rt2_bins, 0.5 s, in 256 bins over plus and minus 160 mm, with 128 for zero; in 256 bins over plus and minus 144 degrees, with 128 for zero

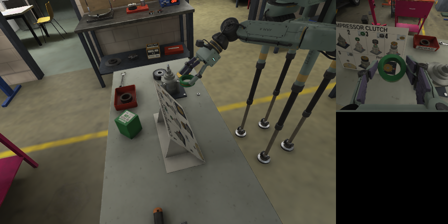R 714 51 206, 79 1 -62, 1 -100 0, 69. Base. Camera 984 651 638, -18 -70 -69, -93 35 -11

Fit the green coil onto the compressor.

0 134 70 135 128 128 123 128 128 128 128
